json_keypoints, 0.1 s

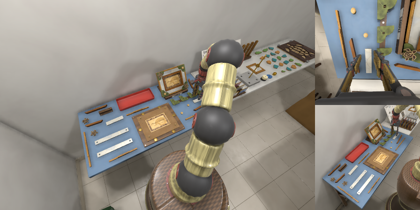R 454 -465 80, -6 2 -100, 99 -9 -7, 43. Base. Camera 39 148 896, 50 -30 -81, -52 -86 0
{"arm": {"points": [461.5, -466.9, 199.9, 422.5, -462.2, 82.3, 485.1, -468.0, 78.1]}, "base": [0.0, 0.0, 0.000]}

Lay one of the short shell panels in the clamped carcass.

{"arm": {"points": [450.1, -508.1, 190.0, 417.3, -504.6, 70.4, 480.1, -510.4, 69.6]}, "base": [0.0, 0.1, 0.000]}
